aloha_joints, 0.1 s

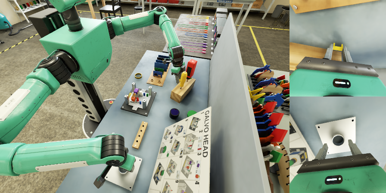R joints 102 77 -107 105 -89 84 -62, 516 -484 47, 0 1 -100, -100 0 0, 70. L joints 99 37 -110 99 -96 64 -133, 648 160 23, 24 -7 -97, 30 96 0, 31. Torso joints 568. Base. Camera 669 -586 666, -24 61 -75, 94 33 -3
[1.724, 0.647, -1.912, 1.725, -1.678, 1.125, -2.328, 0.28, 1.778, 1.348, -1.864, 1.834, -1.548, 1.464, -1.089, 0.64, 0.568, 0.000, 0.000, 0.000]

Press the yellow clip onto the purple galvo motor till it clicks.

[1.725, 0.649, -1.913, 1.731, -1.689, 1.121, -2.321, 0.00, 1.778, 1.348, -1.864, 1.834, -1.548, 1.464, -1.089, 0.64, 0.568, 0.000, 0.000, 0.000]
